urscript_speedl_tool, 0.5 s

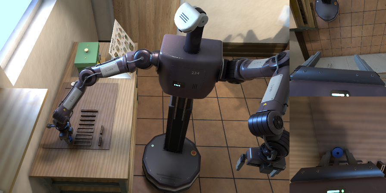R -497 1385 785, 0 100 0, -3 0 100, 48. L 401 863 355, 0 100 0, 98 0 -20, 110. Base. Camera 2266, 0 77 63, 100 1 0

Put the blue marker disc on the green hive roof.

speedl(in_tool([0.000, 0.001, 0.000, 0.00, 0.00, 0.00]), a=5) # right
rq_move(188) # right
speedl(in_tool([0.000, 0.000, 0.000, 0.00, 0.00, 0.00]), a=5) # left
rq_move(0) # left
set_base([0.000, 0.000, 0.000])
